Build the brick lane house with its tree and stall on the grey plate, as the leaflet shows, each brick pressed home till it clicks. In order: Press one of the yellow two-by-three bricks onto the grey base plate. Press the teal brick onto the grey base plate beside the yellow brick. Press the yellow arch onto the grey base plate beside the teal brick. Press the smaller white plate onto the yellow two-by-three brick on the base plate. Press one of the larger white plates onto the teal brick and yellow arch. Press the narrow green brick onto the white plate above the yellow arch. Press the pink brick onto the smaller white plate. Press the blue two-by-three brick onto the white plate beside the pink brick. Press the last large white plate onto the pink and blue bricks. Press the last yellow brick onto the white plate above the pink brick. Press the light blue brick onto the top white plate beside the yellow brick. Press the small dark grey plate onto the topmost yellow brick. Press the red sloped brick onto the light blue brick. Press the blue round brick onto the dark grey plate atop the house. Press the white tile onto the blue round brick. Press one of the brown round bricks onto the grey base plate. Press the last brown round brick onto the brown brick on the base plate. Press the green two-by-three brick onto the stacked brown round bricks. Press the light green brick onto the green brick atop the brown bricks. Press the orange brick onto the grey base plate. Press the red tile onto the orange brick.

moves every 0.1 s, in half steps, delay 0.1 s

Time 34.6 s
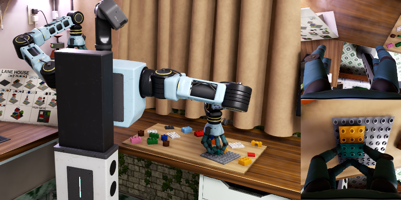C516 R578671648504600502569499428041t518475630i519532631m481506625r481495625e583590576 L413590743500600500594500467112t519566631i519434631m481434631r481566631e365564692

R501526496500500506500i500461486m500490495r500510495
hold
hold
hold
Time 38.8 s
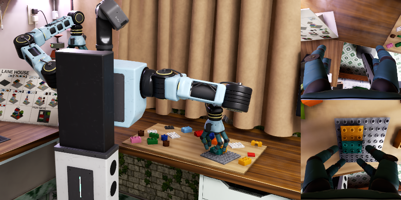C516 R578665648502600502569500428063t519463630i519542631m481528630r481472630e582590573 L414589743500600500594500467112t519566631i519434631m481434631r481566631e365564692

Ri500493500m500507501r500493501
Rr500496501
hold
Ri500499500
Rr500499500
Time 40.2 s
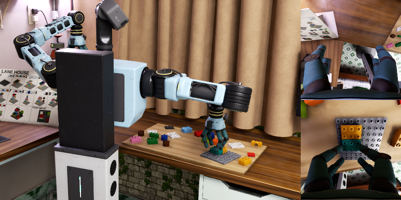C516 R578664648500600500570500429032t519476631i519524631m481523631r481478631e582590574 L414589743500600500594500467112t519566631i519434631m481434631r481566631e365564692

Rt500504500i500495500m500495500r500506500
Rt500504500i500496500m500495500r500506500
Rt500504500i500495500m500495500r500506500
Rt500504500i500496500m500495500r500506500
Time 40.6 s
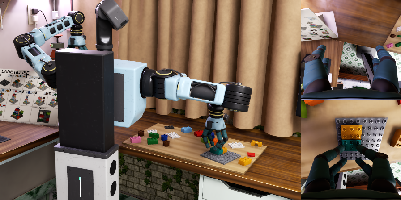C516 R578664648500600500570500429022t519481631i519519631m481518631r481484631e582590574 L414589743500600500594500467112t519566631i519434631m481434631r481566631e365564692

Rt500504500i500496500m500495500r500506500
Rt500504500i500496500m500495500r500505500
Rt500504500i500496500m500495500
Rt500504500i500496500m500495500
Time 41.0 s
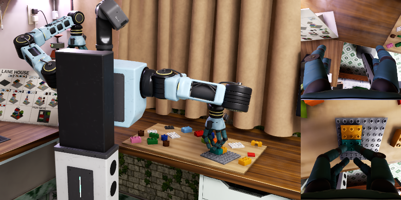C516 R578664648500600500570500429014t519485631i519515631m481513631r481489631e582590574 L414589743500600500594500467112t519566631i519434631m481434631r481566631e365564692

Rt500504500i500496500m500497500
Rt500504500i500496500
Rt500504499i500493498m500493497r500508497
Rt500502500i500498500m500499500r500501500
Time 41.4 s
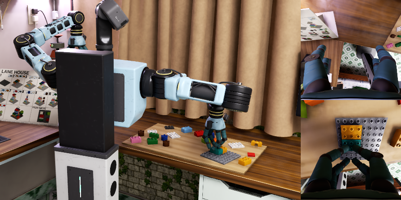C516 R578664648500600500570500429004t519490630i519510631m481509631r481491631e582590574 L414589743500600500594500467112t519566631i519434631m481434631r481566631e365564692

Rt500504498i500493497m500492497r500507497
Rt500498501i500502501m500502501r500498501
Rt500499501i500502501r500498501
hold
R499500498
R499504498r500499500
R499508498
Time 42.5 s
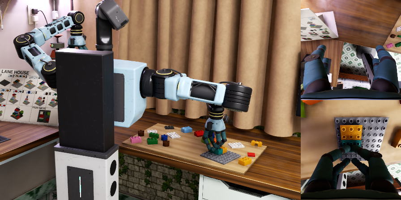C516 R578666648500600500570500429000t519493630i519508630m481509631r481491631e582590574 L414589743500600500594500467112t519566631i519434631m481434631r481566631e365564692

Rt500497501
R501520498i500502502
Rt499495502i500502502
Rt499495503
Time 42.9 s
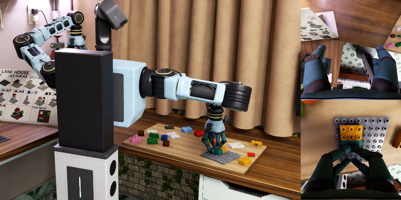C516 R578667648501600501570500429000t519493629i519508630m481509631r481491631e582590574 L413590743500600500594500467112t519566631i519434631m481434631r481566631e365564692

Rt499494503i500503503
hold
Rt500493503
Rt500492503i500504503
R501516498t500487503i500510503m500506500r500495500
R501504498t500485504i500512504
R498490499t500484504i500513504
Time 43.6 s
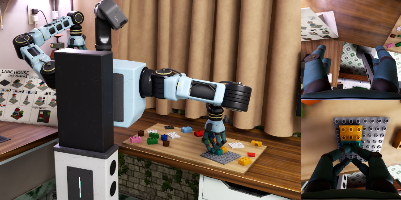C516 R579667647501600501570500429000t519491630i519508630m481514631r481487631e582590574 L414590743500600500594500467112t519566631i519434631m481434631r481566631e365564692

R498480499t500483504i500515504m500502500
R498476499t500484504i500516504e497506497
R499482498t500487502i500515503
R499488498500500500500t500501499i500502500
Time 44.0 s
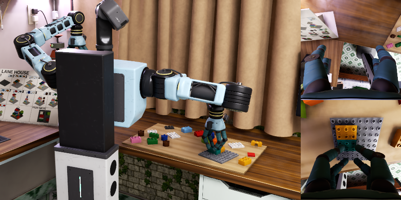C516 R578664648500600500570500429030t519475634i519521633m481515631r481486631e581590573 L414590743500600500594500467112t519566631i519434631m481434631r481566631e365564692

Rt500509498i500494498
Rt500510498
Ri500494498
Ri500497499
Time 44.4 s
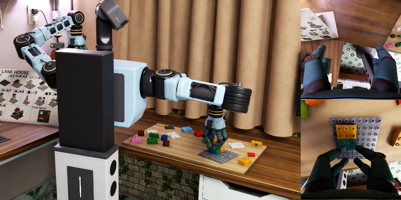C516 R578663648500600500570500429016t519484631i519516631m481515631r481486631e581590573 L414589743500600500594500467112t519566631i519434631m481434631r481566631e365564692

R502498501t500495500i500505500m500506500r500493500
R513490506500498500500t500482500i500517500m500518500r500482500
R531480516500496500500t500480500i500520500m500520500r500480500
R560474529500490500500
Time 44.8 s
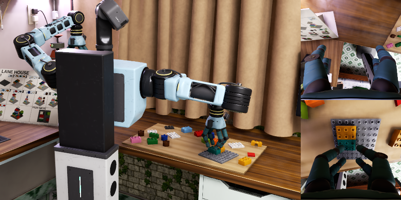C516 R580662648500600500571500429041t519470632i519528632m481528631r481472632e582590574 L414589743500600500594500467112t519566631i519434631m481434631r481566631e365564692

R591474545500484500500
R618480559500480500500
R636484569500478500500i500501500
R647490574501476498500
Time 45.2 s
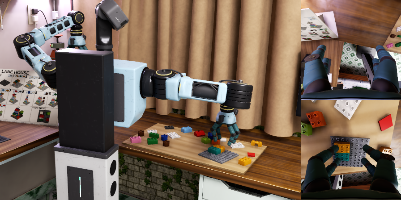C516 R596659656499600499577500436055t519464631i519535631m481535631r481465631e585588583 L414589743500600500594500467112t519566631i519434631m481434631r481566631e365564692

R651494575502476499500
R645500572503476497500
R635506566503478497500e509488620
R617512557501480496500e502494616
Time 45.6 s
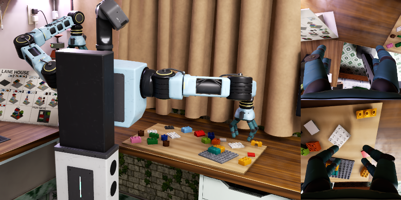C516 R619659668498600500584501446055t519464631i519535631m481535631r481465631e589586600 L414589743500600500594500467112t519566631i519434631m481434631r481566631e365564692

R595518546501484496500e496500610
R565528533502488494500
R536534517
R517528507
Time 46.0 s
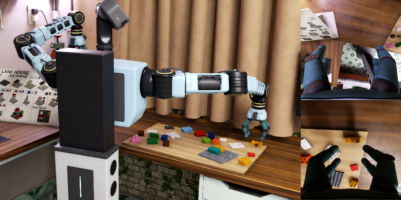C516 R631663674499600500588501453055t519464631i519535631m481535631r481465631e588586615 L414590743500600500594500467112t519566631i519434631m481434631r481566631e365564692

hold
R501506498501500498500
R499502498
hold
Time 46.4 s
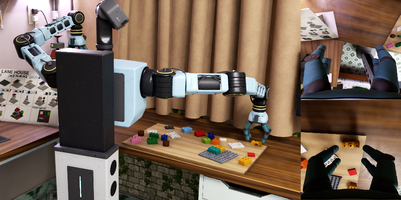C516 R632665674500600500588500453055t519464631i519535631m481535631r481465631e588587616 L414589743500600500594500467112t519566631i519434631m481434631r481566631e365564692

hold
R499510498
R499520498
R499526498
R498526499
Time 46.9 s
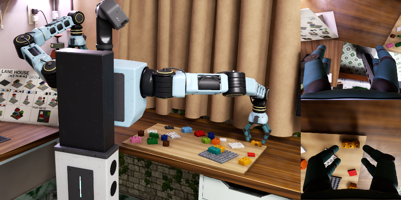C516 R632668674500600500588500453055t519464631i519535631m481535631r481465631e588588617 L414589743500600500594500467112t519566631i519434631m481434631r481566631e365564692

R498520499
R496514499
hold
R499504498
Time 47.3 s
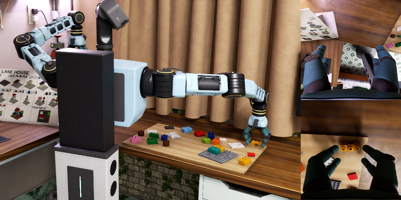C516 R632671674500600500588500453055t519464631i519535631m481535631r481465631e587589618 L414589743500600500594500467112t519566631i519434631m481434631r481566631e365564692

hold
hold
hold
hold
Rt500512500i500488500m500488500r500512500
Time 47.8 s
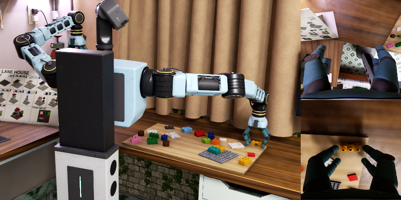C516 R632671674500600500588500453055t519464631i519535631m481535631r481465631e587590618 L414589743500600500594500467112t519566631i519434631m481434631r481566631e365564692

hold
Rt500512500i500488500m500488500r500511500
Rt500505498i500489497m500492498r500508498
Rt500514495i500474491m500481493r500519492
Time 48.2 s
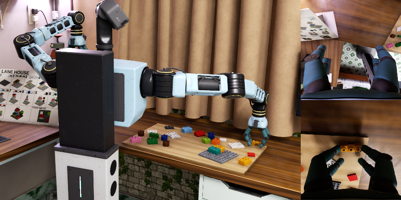C516 R632671674500600500588500453043t519472632i519531632m481524631r481476631e587590618 L414589743500600500594500467112t519566631i519434631m481434631r481566631e365564692

Rt500523491i500462483m500471486r500530485
R496488499t500524491i500463484
R495468496t500528490i500460482m500483491r500517491
R477446487500502500500m500487493r500513494
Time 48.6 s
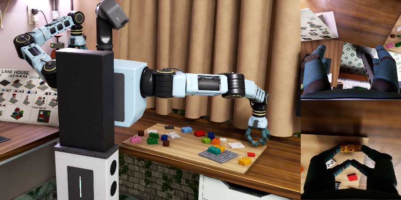C516 R632670674500600500588500453041t519472630i519529631m481506624r481495624e587589617 L414590743500600500594500467112t519566631i519434631m481434631r481566631e365564692

R446432471500508500500
R411432450500512500500
R381442432500518500500
R361456422499520502500
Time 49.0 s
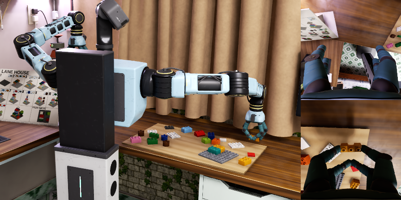C516 R624661670501600500586499450041t519472630i519529631m481506625r481495624e589585601 L414590743500600500594500467112t519566631i519434631m481434631r481566631e365564692

R348470416499522502500t500526491i500461483m500488494r500511494
R345482413499522502500
R343492412499522502500e462528386
R345504413499522504500e460528400
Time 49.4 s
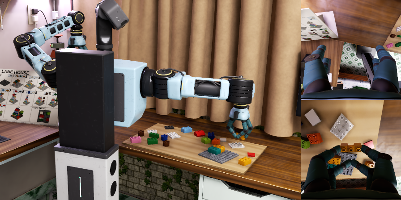C516 R601656657501600500580499440041t519472630i519529631m481506625r481495624e585588581 L414589743500600500594500467112t519566631i519434631m481434631r481566631e365564692

R351514419499522504500e459524414
R369526429499520504500e464518434
R391536439499516504500t500525492i500462484e469514451
R420544455499512504500e480506469
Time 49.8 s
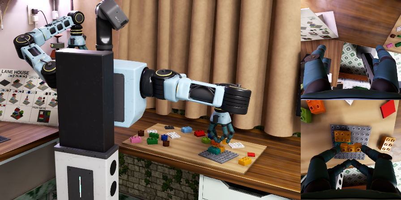C516 R578659644501600500572499431041t519472630i519529631m481506625r481495625e579592568 L414589743500600500594500467112t519566631i519434631m481434631r481566631e365564692

R448546472
R472540483
hold
hold
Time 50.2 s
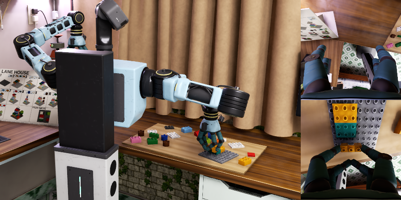C516 R571665641500600500570500429041t519472630i519529631m481506625r481495625e578592567 L414590743500600500594500467112t519566631i519434631m481434631r481566631e365564692

R499504498
hold
hold
hold
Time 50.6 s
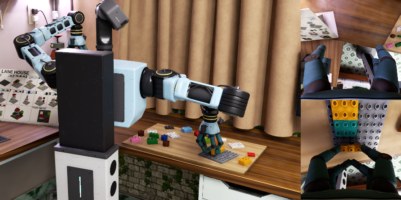C516 R571666641500600500570500429041t519472630i519529631m481506625r481495625e578592567 L414590743500600500594500467112t519566631i519434631m481434631r481566631e365564692

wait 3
R492500506499500498500
R485500514497502495500
R485502514
R491504510497500497500
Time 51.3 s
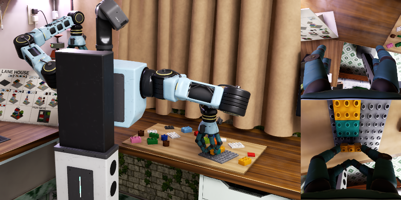C516 R570667642502600499570498428041t519472630i519529631m481506625r481495625e579591570 L414590743500600500594500467112t519566631i519434631m481434631r481566631e365564692

R495506503
R498510499
R499510498
R499512498
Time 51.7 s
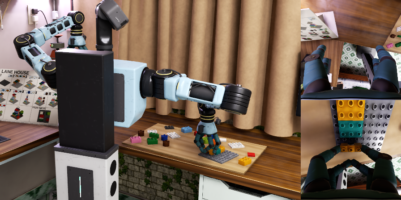C516 R569668643502600498570497429041t519472630i519529631m481506625r481495625e580591572 L414590743500600500594500467112t519566631i519434631m481434631r481566631e365565692

R499514498
R498516499
R501516498
R500516500
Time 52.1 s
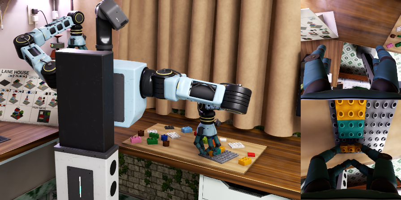C516 R569670643502600498570497429041t519472630i519529631m481506625r481495625e581591572 L414589743500600500594500467112t519566631i519434631m481434631r481566631e365564692

R501516498
hold
R501514498
hold
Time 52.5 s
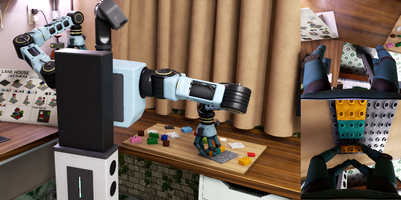C516 R569670643503600499570497429041t519473630i519530631m481506625r481495625e581591572 L414590743500600500594500467112t519566631i519434631m481434631r481566631e365564692

hold
R501504498t500513497i500479494m500494497r500505497
R501498498t500499500i500499500m500499500r500499500
R501494498t500498500i500502500m500502500r500498500
R501488498t500496500i500503500m500504500r500497500
R498474501t500491500i500509500m500518503r500483503
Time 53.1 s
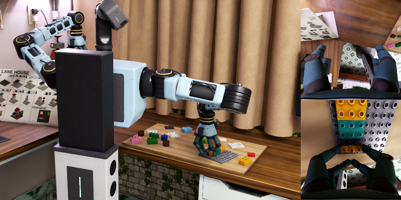C516 R569670643502600498570497429046t519471630i519532631m481508625r481493625e581591572 L414590743500600500594500467112t519566631i519434631m481434631r481566631e365565692

R491456508499496502500t500489501i500509500m500522505r500477505
R472442531497490503500t500495501i500504500m500521505r500478505
R451436558494480506500t500501501i500498500m500514503r500485503
R429440589491470508500i500496500m500508501r500491502
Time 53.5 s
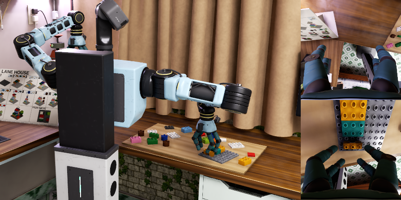C516 R567663645501600498572497430062t519462631i519539631m481529630r481472630e583590576 L414589743500600500594500467112t519566631i519434631m481434631r481566631e365564692

R414448610488462511500m500505500r500495501
R402458623486458510500m500503500e531450700
R394466627486456512500
R394474629486456510500r500499500
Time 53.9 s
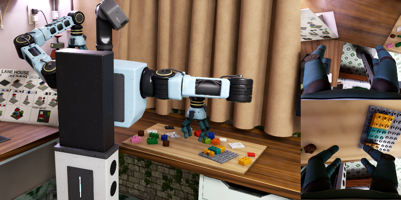C516 R554655662497600491584497446055t519464631i519536631m481535631r481465631e589584604 L414590743500600500594500467112t519566631i519434631m481434631r481566631e365565692

R391482630484456510500
R391490632484456510500
R388496633484456510500
R388502633485456508500
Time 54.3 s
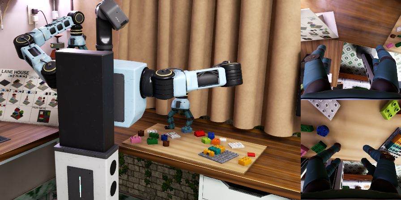C516 R538653682496598480595497468055t519464631i519536631m481535631r481465631e581580636 L414590743500600500594500467112t519566631i519434631m481434631r481566631e365565692

R389508631485456508500
R396516623488458507500e365524641
R403522613488462505500
R419532592491468503500
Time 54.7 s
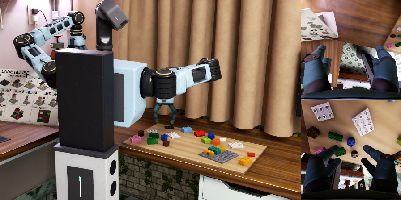C516 R522654703498595470600499491055t519464631i519536631m481535631r481465631e561583659 L414590743500600500594500467112t519566631i519434631m481434631r481566631e365564692

R436540572493474502500
R461548547
R480548525
R495536509
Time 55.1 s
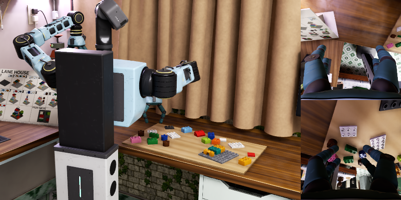C516 R512660714501594465600500504055t519464631i519536631m481535631r481465631e545589668 L414590743500600500594500467112t519566631i519434631m481434631r481566631e365564692

hold
hold
R501502498
hold
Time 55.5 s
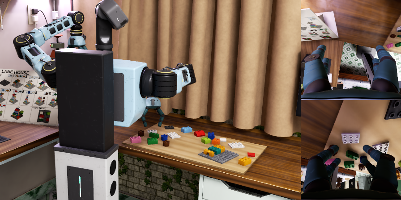C516 R511663715502594466600500505055t519464631i519536631m481535631r481465631e545590668 L414590743500600500594500467112t519566631i519434631m481434631r481566631e365564692

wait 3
R503498497
hold
R504500495
hold
hold
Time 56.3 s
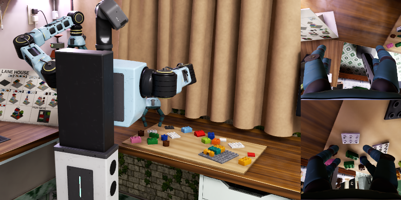C516 R511663714502594466600500505055t519464631i519536631m481535631r481465631e545590668 L414590743500600500594500467112t519566631i519434631m481434631r481566631e365564692

hold
R501510498t500504500i500496500m500497500r500504500
R500522500t500507499i500490499m500490499r500510499
R500532500500498500500t500503500i500496500m500497500r500503500
R500532500t500508499i500488498m500488498r500512498
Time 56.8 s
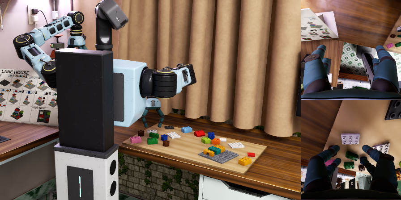C516 R511665715502594466600500505045t519469631i519531631m481530631r481470631e544592668 L414590743500600500594500467112t519566631i519434631m481434631r481566631e365564692

R501526498t500499500i500502500m500502500r500498500
R501518498
hold
Rm500503501
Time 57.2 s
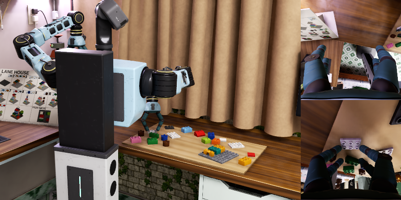C516 R511670715502594466600500506044t519469631i519530631m481530630r481471631e543594668 L414590743500600500594500467112t519566631i519434631m481434631r481566631e365564692

hold
hold
Rt500506500i500494500m500494500r500506500
Rt500512500i500488500m500488500r500512500
Rt500512500i500488500m500488500
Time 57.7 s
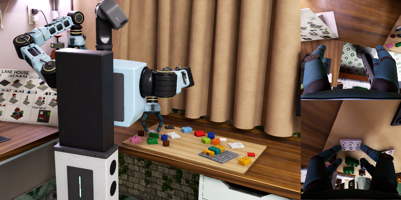C516 R511670715502594466600500506041t519472631i519529631m481529631r481472631e543594668 L414590743500600500594500467112t519566631i519434631m481434631r481566631e365564692

Rt500511500i500488500m500488500r500511500
Rt500504499i500492498m500493498r500506498
Rt500503498
hold
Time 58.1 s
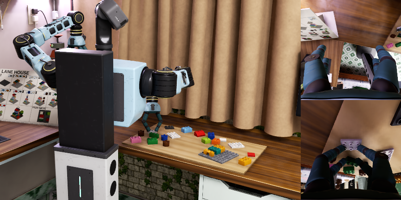C516 R511670715502594466600500506028t519478632i519523632m481516630r481483630e543594668 L414590743500600500594500467112t519566631i519434631m481434631r481566631e365564692

R501498496
R501494496i500494498
R501490496
R501486496t500507498i500490497m500497499r500503499
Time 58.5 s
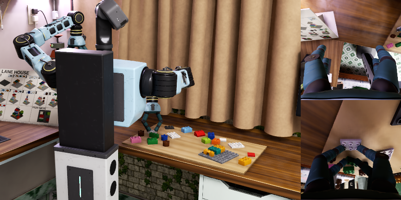C516 R511669715502594466600500506028t519478631i519522631m481516629r481484629e543593668 L414590743500600500594500467112t519566631i519434631m481434631r481566631e365564692

R502484499t500508498i500489497m500496499r500505499
R502482499t500509498i500487496m500495498r500506499
Ri500486496m500495499r500505499
Rt500510497i500484495m500495498r500505498
